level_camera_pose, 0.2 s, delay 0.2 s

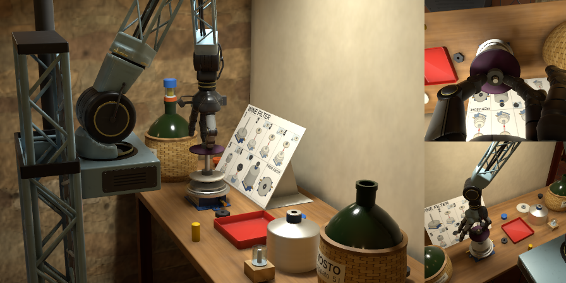R -17 557 1997, 0 100 1, -25 -1 97, 31, tips 0 -29 175, 30 108 169, 0 26 177, -30 108 170. Camera 774, 0 27 96, 100 0 0
R496639749500600501475499597031t500500500i500500500m500500500r500500500

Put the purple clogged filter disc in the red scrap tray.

R496624748499600501476499597017t500513496i500489506m500481493r500493504
